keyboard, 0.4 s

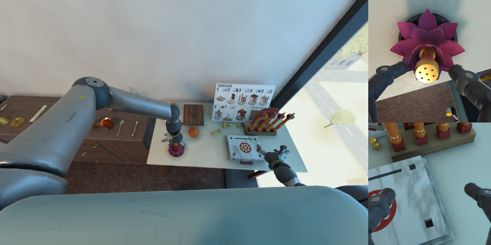R 516 725 294, 25 57 78, 95 -1 -31, 83, tips 0 -51 145, 23 102 129, 0 50 147, -23 102 129. L -53 735 331, 0 100 0, 88 0 -47, 48, tips 0 32 145, 23 -96 135, 0 -33 146, -23 -91 139. Base. Camera 838, 0 83 56, 100 0 0

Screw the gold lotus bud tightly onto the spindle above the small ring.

L> r3 z2 index 0 -2 -2 middle 0 2 0 ring 0 -6 -5
